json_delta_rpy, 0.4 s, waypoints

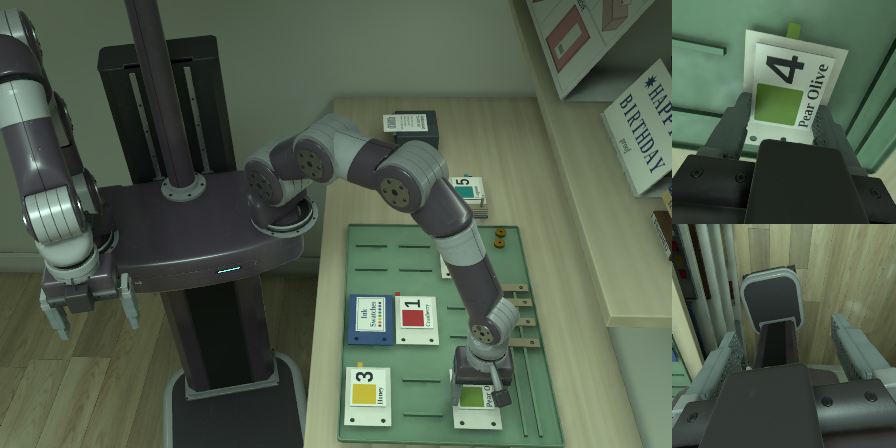R 327 -123 308, 0 0 -100, 0 -100 0, 94. L 401 483 27, -1 -1 -100, 23 97 -1, 65. Base. Camera 1040 132 1122, -72 12 -69, 18 98 -3

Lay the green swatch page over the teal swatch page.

{"right": {"position": {"x": 0.2, "y": 0.1, "z": 0.0}}, "left": {"position": {"x": -7.7, "y": 2.0, "z": 32.0}, "grip": 0.66}, "base": {"forward": -0.3, "left": 0.0, "turn_left": 0.0}}
